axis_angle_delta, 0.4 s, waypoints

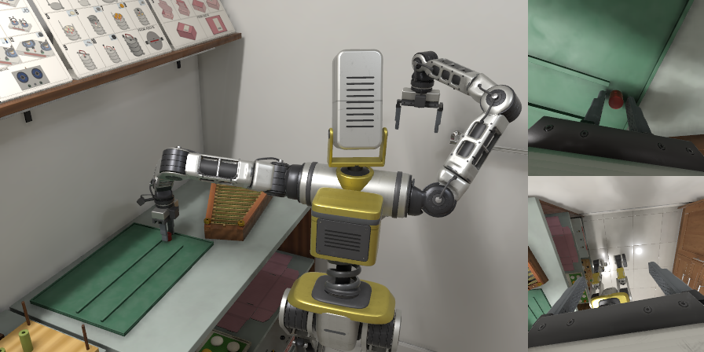R 376 -148 434, 0 0 -100, 0 -100 0, 110. L 130 657 31, 0 0 -100, 100 -1 0, 36. Base. Camera -1197 -139 960, 86 28 -42, 30 -95 -1

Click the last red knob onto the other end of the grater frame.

right position: 0.0 0.0 0.0
left position: 0.0 0.0 0.0; rotation: 0.94 -0.24 -0.23 0.1; gripper: 0.0
base: 0.0 0.0 0.0
